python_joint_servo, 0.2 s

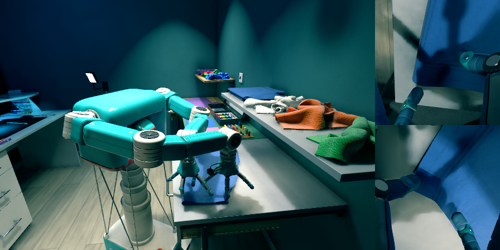R joints 88 22 -75 62 87 -85 -50, 551 -51 800, 0 0 -100, -29 96 0, 55, tips 0 -34 123, 96 0 109, 0 34 123, -96 0 109. L joints 87 -1 -67 65 -104 92 168, 417 -119 800, 0 -1 -100, 6 100 -1, 55, tips 0 34 123, 96 0 109, 0 -34 123, -96 0 108. Torso joints 335. Base. Camera 720 -696 1298, -43 84 -33, 89 45 -3
right.servo_j([1.534, 0.380, -1.315, 1.074, 1.522, -1.485, -0.871])
right.gripper.move(0.055)
right.move_thumb(0.000, -0.034, 0.123)
right.move_index(0.096, 0.000, 0.109)
right.move_middle(0.000, 0.034, 0.123)
right.move_ring(-0.096, 0.000, 0.109)
left.servo_j([1.524, -0.010, -1.177, 1.143, -1.815, 1.604, 2.925])
left.gripper.move(0.055)
left.move_thumb(0.000, 0.034, 0.123)
left.move_index(0.096, 0.000, 0.109)
left.move_middle(0.000, -0.034, 0.123)
left.move_ring(-0.096, 0.000, 0.108)
torso.move(0.335)
base.move(0.000, 0.000, 0.000)

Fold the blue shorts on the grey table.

right.servo_j([1.520, 0.366, -1.320, 1.060, 1.510, -1.470, -0.873])
right.move_index(0.096, 0.000, 0.108)
right.move_ring(-0.096, 0.000, 0.108)
left.servo_j([1.514, -0.023, -1.194, 1.125, -1.821, 1.597, 2.912])
left.move_ring(-0.096, 0.000, 0.109)
